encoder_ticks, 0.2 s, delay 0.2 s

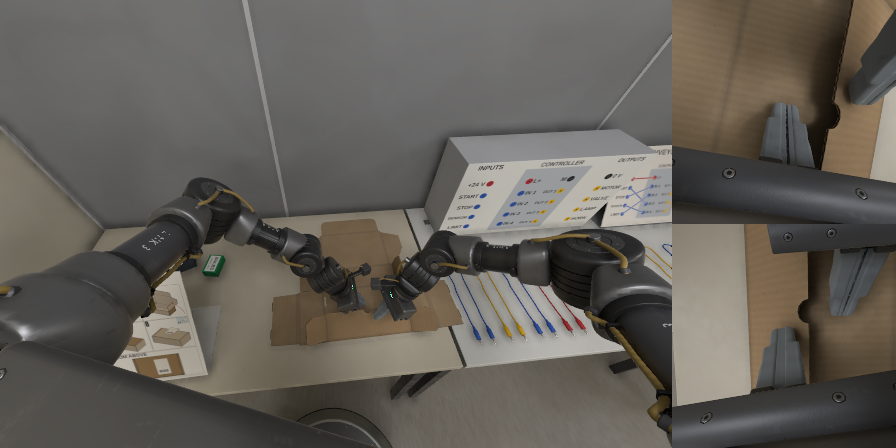R joints 72 12 -115 80 -44 7 38, 444 -29 822, -21 36 -91, 86 50 0, 0. L joints 70 17 -123 88 -18 -16 81, 484 26 798, 19 -47 -86, -94 -34 -1, 0. Torso joints 848. Base. Camera 121 18 1543, 65 16 -74, 23 -97 0
2868,2187,743,2962,1544,2131,2476,0,2840,2237,648,3047,1838,1862,2968,0,848,0,0,2048

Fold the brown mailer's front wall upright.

2857,2179,737,2941,1550,2129,2468,0,2835,2231,647,3034,1834,1872,2969,5,847,0,0,2048
